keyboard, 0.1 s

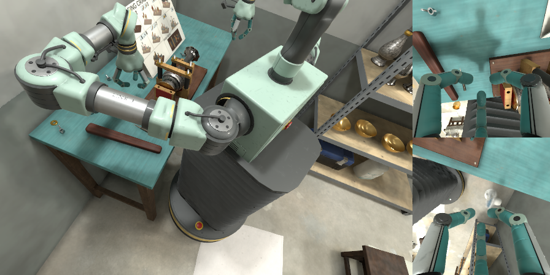R 235 491 913, 0 100 0, 53 0 85, 27, tips 0 -22 147, 18 11 147, -18 10 147. L -175 578 591, 3 100 0, -3 0 100, 33, tips 0 25 133, 21 -12 133, -22 -12 133. Base. Camera 1522, 15 83 54, 98 -18 0

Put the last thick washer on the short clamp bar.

R> x1 L> a18 f5 s7 q8
